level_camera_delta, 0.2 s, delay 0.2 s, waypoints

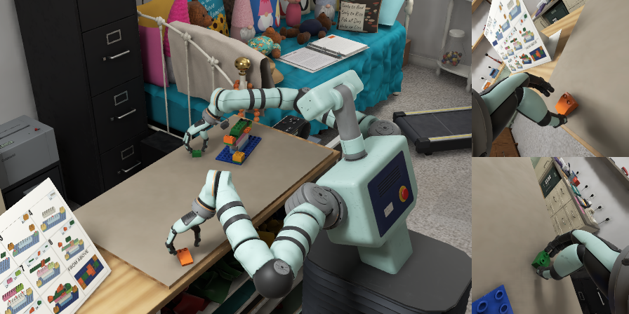R -140 1054 1754, 0 100 0, -100 0 -6, 30, tips 13 18 104, 20 60 105, 5 60 105. L -140 1033 1216, 1 100 0, 91 0 41, 50, tips 12 -8 104, 20 -71 105, 5 -71 105. Base. Camera 1092, 0 53 85, 100 1 0

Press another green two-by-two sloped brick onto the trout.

R501509500500502500483t501511498i500494499m500494498 L499501499500500500501t500500500i500500500m500500500 B499501500
